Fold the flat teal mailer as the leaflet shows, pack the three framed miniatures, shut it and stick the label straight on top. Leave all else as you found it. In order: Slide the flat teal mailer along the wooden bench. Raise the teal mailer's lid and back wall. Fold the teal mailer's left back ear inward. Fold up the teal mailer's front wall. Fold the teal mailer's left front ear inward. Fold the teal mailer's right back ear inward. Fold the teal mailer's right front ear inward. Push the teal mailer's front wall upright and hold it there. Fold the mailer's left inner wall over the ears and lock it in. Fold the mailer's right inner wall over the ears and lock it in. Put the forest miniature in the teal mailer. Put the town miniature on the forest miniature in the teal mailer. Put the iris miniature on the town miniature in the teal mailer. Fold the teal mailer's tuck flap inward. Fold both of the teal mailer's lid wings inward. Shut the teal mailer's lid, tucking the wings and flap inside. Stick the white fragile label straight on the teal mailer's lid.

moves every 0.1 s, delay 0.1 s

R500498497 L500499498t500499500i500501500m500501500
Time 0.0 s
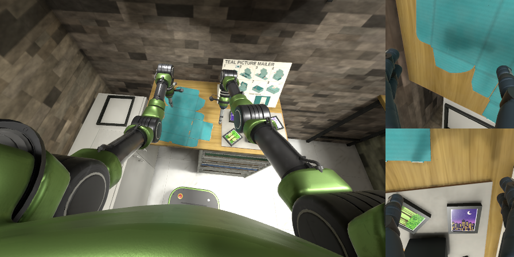C563 R541700378500600500513500599126t500425646i512574647m488574647e548615313 L464695410506588547488548413126t500575645i512426647m488426647e451632313

R498498499502504501500 L502497496499496497500t500491500i500509500m500509500
R497498500503507501500 L505494493498491492500t500488500i500512500m500512500
L505493492497489491500t500489500i500511500m500511500
R499499498 Lt500489500i500511500m500511500
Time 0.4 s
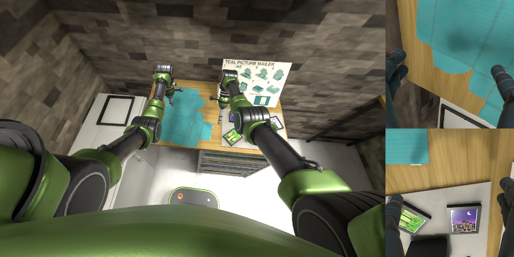C563 R540700379499600502518498598126t500425646i512574647m488574647e548616312 L465694409508588547495547412112t500565646i512436647m488436647e451633312

Lt500489500i500511500m500511500
Lt500498500i500502500m500502500
Lt500488501i500509501m500509501
Lt500498500i500500499m500500499
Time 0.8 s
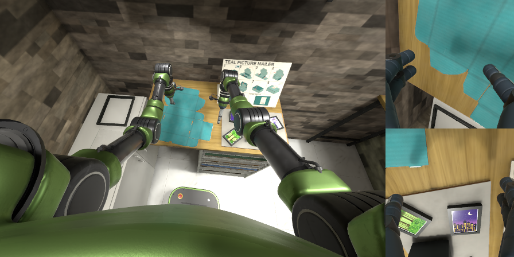C563 R540700379499600502520498598126t500425646i512574647m488574647e548617312 L466693408509589546501546411094t500556646i512445647m488445647e450633312

Lt500489500i500508500m500508500
Lt500501499i500501499m500501499
L501498497t500492499i500507500m500507500
Lt500504499i500499500m500499500
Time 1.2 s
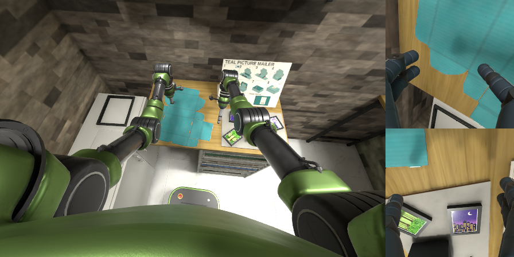C563 R540700379499600502520498598126t500425646i512574647m488574647e548617312 L465693408509589546501546411080t500548646i512452647m488452647e450633312

L501498497i500498500m500498500
Lt500505500
hold
hold
hold
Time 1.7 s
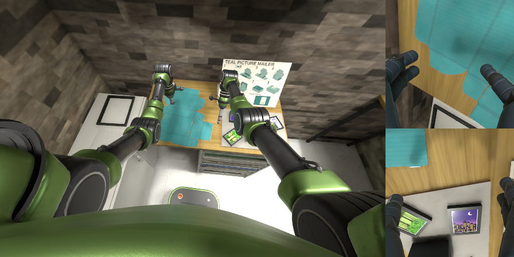C563 R540700379499600502520498598126t500425646i512574647m488574647e548617312 L466693408509589545501546411085t500552645i512450647m488450647e450633312

R498498499503505501500 L501497497500497497500
R495498501505510502500 L502496496499494495500
R493498501506514503500 L503495495498491493500
R493497502507516503500 L504494495498490492500
R492497503508518503500 L506492492497488490500
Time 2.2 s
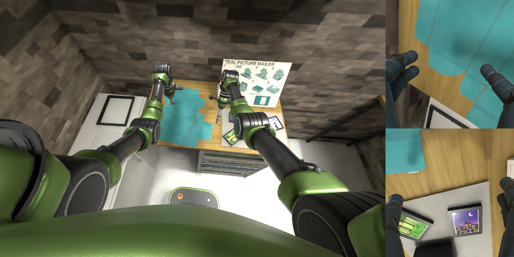C563 R539700380498600507530494595126t500425646i512574647m488574647e549623307 L466692407511589545510544411085t500552645i512450647m488450647e449634311

R491498504508519504500 L507490490496485488500
R491498505509520504500 L508489488495483486500
R491497505509521504500 L509489487494482485500
R491496504509522504500 L509488487494482484500
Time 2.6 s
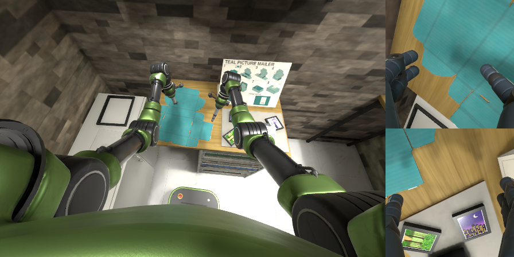C563 R536699382497598517550487586126t500425646i512574647m488574647e549630300 L469689404515589543530537412085t500552645i512450647m488450647e447636309

R490496504509522505500 L509488487494482484500
R490496502509521505500 L508488487495482484500
R490495502509521505500 L508488488495482484500
R491494501509521505500 L508488487494482485500
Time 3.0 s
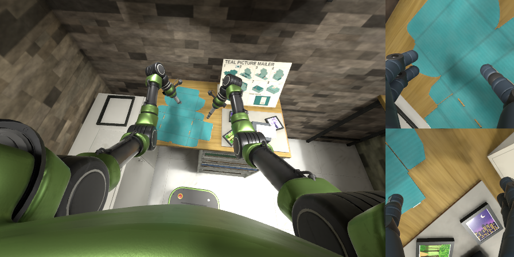C563 R533698384498596526568482571126t500425646i512574647m488574647e550635295 L471686401521589541551526418085t500552645i512450647m488450647e446638306

R491493501509521505500 L508487487494482485500
R491492500509521505500 L508487487494482484500
R491491499509521505500 L508487487494482484500
R492490499509521506500 L508487487494482484500
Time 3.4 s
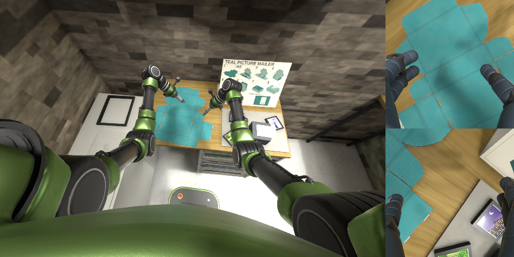C563 R530696385500593536584480551126t500425646i512574647m488574647e549641287 L474682397528587540570510429085t500552645i512450647m488450647e444642301

R492490498509521506500 L508487487494482484500
R492490498508521506500 L508487487494482484500
R492489498508521506500 L508486486494482484500
R492488497508521506500 L507486487494482484500
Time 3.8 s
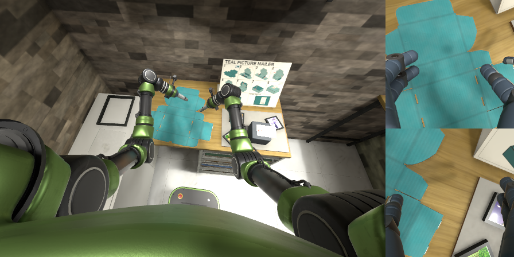C563 R527693385504590544594482528126t500425646i512574647m488574647e548646279 L477678393535584541583492445085t500552645i512450647m488450647e442646295

R493488497508521506500 L507487486494483484500
R494488496508521506500 L507486487494483484500
R494487496509521507500 L507487487494484485500
R494487496509521507500 L505490491496488489500
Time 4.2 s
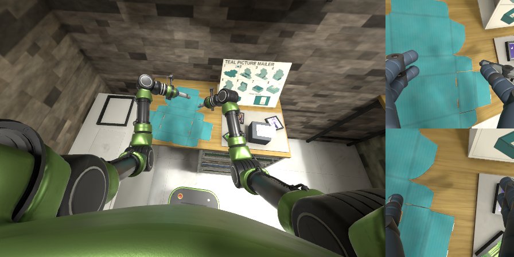C563 R525690385510586550599487503126t500425646i512574647m488574647e547649272 L479674390541581542589473464085t500552645i512450647m488450647e442649287

R494488496508519507500
R495491497506514505500
hold
hold
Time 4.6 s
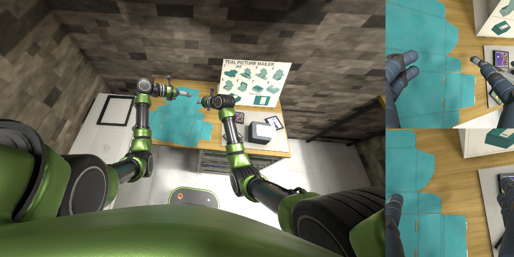C563 R523686384515582555598496479126t500425646i512574647m488574647e547652266 L480671388545578544589463474085t500552645i512450647m488450647e442651283

hold
hold
hold
L500499498
R501499498
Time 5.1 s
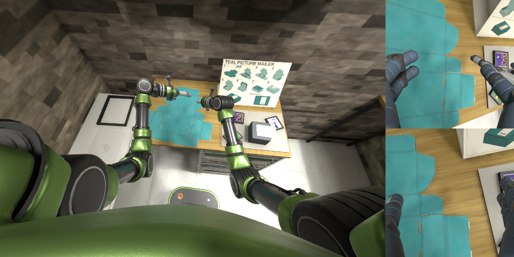C563 R523685384516582555597496478126t500425646i512574647m488574647e547652265 L480672388545578544589463474085t500552645i512450647m488450647e442651283

R501499497
hold
R501499498
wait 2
B498503500
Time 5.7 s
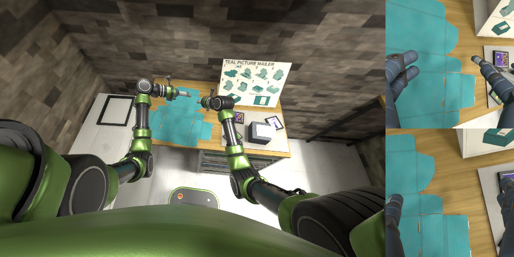C563 R523685384516582555597496478126t500425646i512574647m488574647e547652265 L480672388545578544589463474085t500552645i512450647m488450647e442651283

B494513501
B488527503
B482540504
L492499497500500499500 B478549505
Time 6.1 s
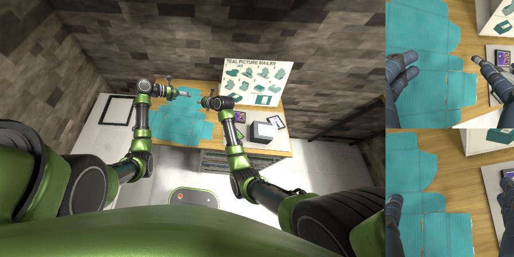C563 R521686383515582555597497478126t500425646i512574647m488574647e540652263 L479672387544579544590464475085t500552645i512450647m488450647e435651280

B476554505
B476554505
B478548504
B482539504
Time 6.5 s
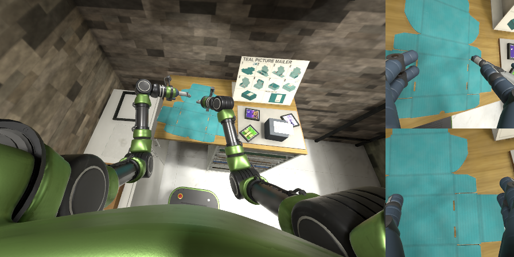C563 R524685384516582555597496478126t500425646i512574647m488574647e548652265 L481672388545578544589463475085t500552645i512450647m488450647e443651283

B488526503
L506499500 B494512501
hold
R504500500500500500500
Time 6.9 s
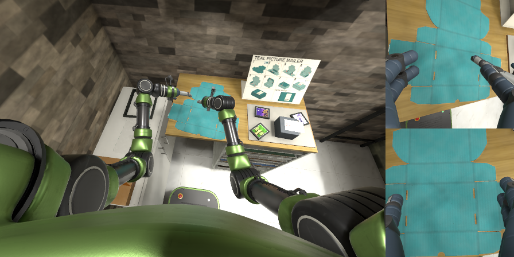C563 R525685384516582555597496478126t500425646i512574647m488574647e550652266 L482672388545578544589463474085t500552645i512450647m488450647e445651284

hold
hold
hold
hold
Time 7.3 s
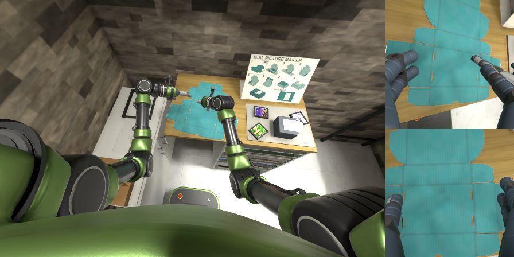C563 R522685384516582555597496478126t500425646i512574647m488574647e545652264 L480672388544578543590464475085t500552645i512450647m488450647e440651282

hold
hold
hold
hold
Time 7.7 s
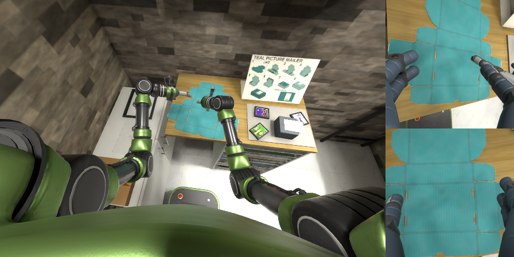C563 R523685384516582555597495478126t500425646i512574647m488574647e547652265 L481671388545578544589463474085t500552645i512450647m488450647e442651283

hold
hold
hold
R500503499e500503502 L500503499e500503502
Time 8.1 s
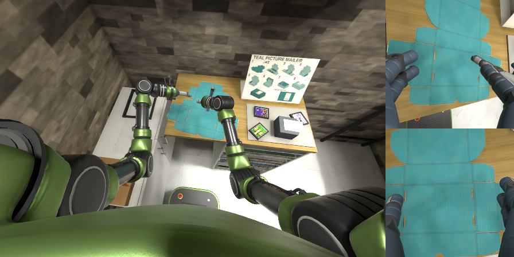C563 R523685384516582555597496478126t500425646i512574647m488574647e546652265 L480672388545578544589463474085t500552645i512450647m488450647e442651283

R501510499e500510502 L501510499e500510502
R501520499e500519502 L501519499e500519502
R501528499e500525501 L501528499e500525501
R500532499e500527501 L500532499e500528500
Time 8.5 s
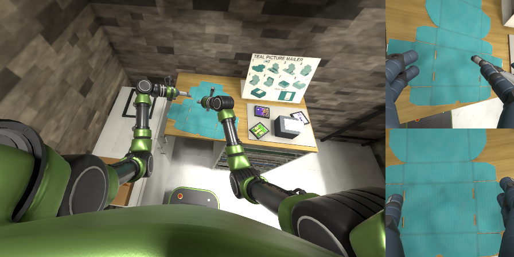C563 R523686384516582555597496478126t500425646i512574647m488574647e547652265 L480672388545578544589463474085t500552645i512450647m488450647e442651283

R500530499e500527501 L500531499e500528501
R500529499e500527501 L500529499e500527501
R500526499e500527501 L500526499e500527501
R500522499e500527502 L500521499e500527502
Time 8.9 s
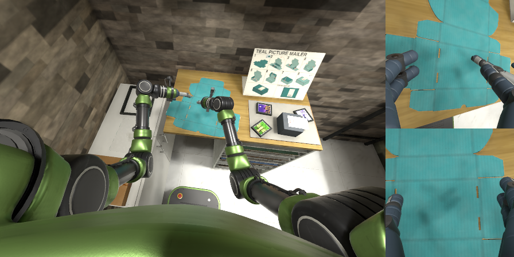C563 R523687384516582555597496478126t500425646i512574647m488574647e547652265 L480673388545578544589463475085t500552645i512450647m488450647e442651283

R500513499e500520502 L500513499e500520503
hold
hold
hold
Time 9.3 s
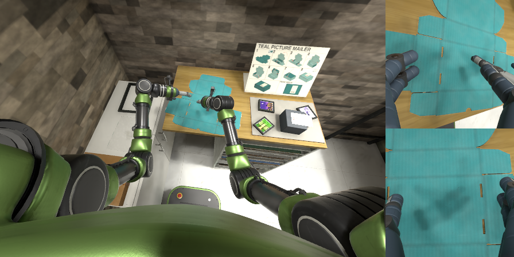C563 R523685384516582555597496478126t500425646i512574647m488574647e547652265 L480671388545578544589463474085t500552645i512450647m488450647e442651283

hold
R501524499 L502503503501501498500
R501546500 L502505507501502497500
R502554500 L502507511502503496500
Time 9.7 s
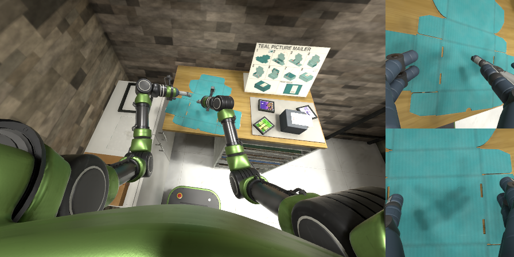C563 R523686384516582555597496478126t500425646i512574647m488574647e547652265 L480672388545578544589463474085t500552645i512450647m488450647e442651283

R501543500 L502508513502503496500
R501525499 L503508514503503495500
R500512496 L503508513502503495500
R501507487499499500500 L502508513502503495500
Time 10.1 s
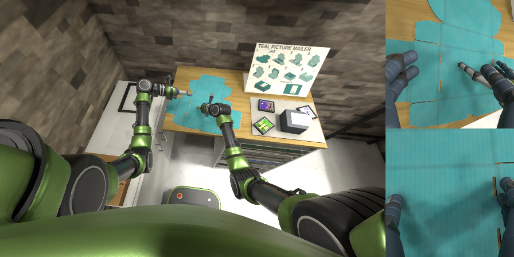C563 R523701385516582556597496478126t500425645i512574647m488575646e547652264 L481674392550575543586459470085t500552645i512450647m488450647e441650287

R502507476499497500500 L502509514502503495500
R503507468498496500500 L502510514502503495500
R504506463499495500500m500498501 L503509513503503495500
R504506462498495500500m500497501 L503508513503503496500
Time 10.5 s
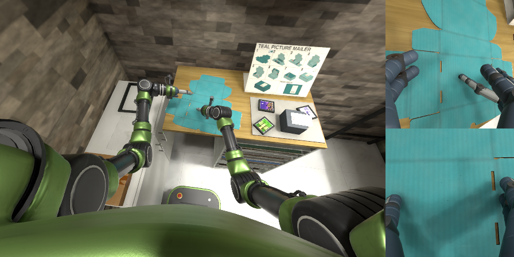C563 R524701379515581557598496480126t500423645i512574647m488576646e548654257 L482678398557570543582454466085t500552645i512450647m488450647e440647294

R504506462499495500500t500503502 L503508513502503496500
R504506462499495500500m500496502 L502508513502504496500
R503506462498495500500t500504502m500496502 L502509513502504495500
R503506462498495500500t500504501m500495502 L502509514502503495500
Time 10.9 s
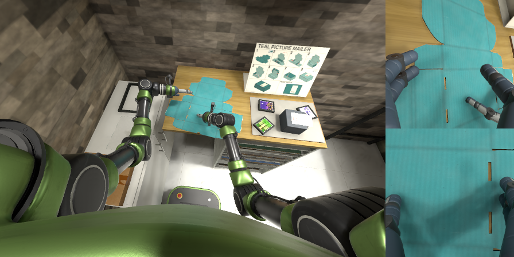C563 R524701370512581557599496485126t500423645i512574647m488576646e550656250 L483680402561567543579452462085t500552645i512450647m488450647e440644299

R503506464498496500500t500505501 L503509513502503495500
R503506473498497500500 L503509513502503496500
R502506483m500494502 L502508512502503496500
L502505509502502497500
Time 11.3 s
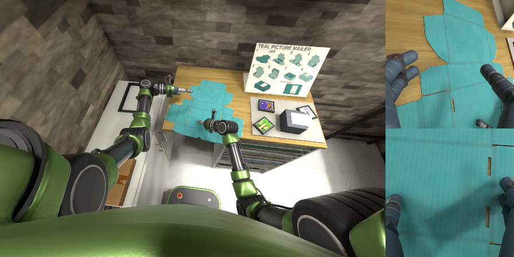C563 R525701359509581558599496490126t500425645i512574647m488575646e551657240 L484684407567561541574448457085t500552645i512450647m488450647e439637309

hold
Rt500504502 L501500501
Rm500494503
hold
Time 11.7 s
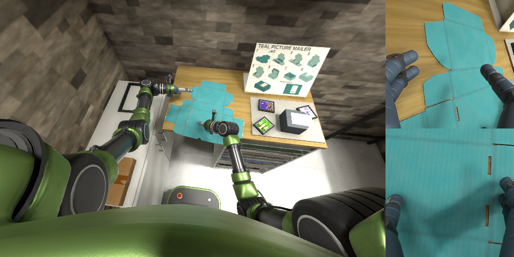C563 R525701358509581558599496490126t500425645i512574647m488575646e551657239 L484685409569559541572447456085t500552645i512450647m488450647e439635311

Rm500493503
R502507493499498500500t500503502 L501502499
R504507488499496500500 L503507499
R505507483499494500500 L504511498
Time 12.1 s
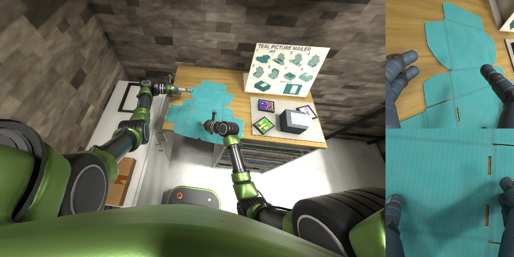C563 R525701358509581558600496491126t500425646i512574647m488575647e552657239 L484685409569559541572447456085t500552645i512450647m488450647e439635311

R505507480498493500500m500493502 L505513498
R505507479498493500500 L506514498
R505507478498493500500 L506514499
R505507478498493500500 L505512499
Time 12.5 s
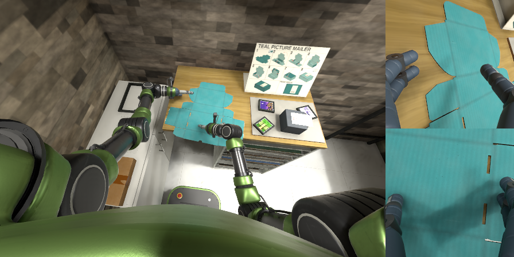C563 R526701353505581558600496498126t500425646i512574647m488573647e552657235 L486690409569559541572447456085t500552645i512450647m488450647e439633313

R505507479499493500500t500504501 L503508499
R505502482499494500500m500495502
R504492487
R503487487502500499500t500504501 L501499498
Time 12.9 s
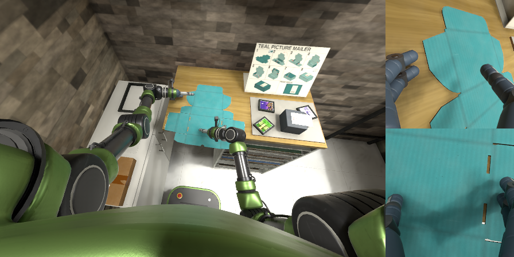C563 R527701348500581558600495506126t500425646i512574647m488573647e553657230 L487693409569559541572447456085t500552645i512450647m488450647e439631316

R504486483509503497500
R504489475515506496500t500498499m500502499
R505493470519508495500t500497499m500504498
R505494469520508494500t500497499m500505498
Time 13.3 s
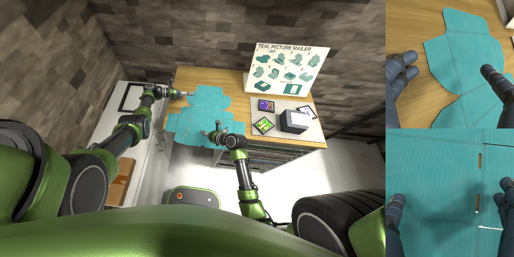C563 R528697342505575566600492501126t500427646i512574647m488570648e553656222 L487693408569559541572447456085t500552645i512450647m488450647e439631315

R506495469520508494500
R506498473518507495500
R505502478515506496500
R503506485511504497500
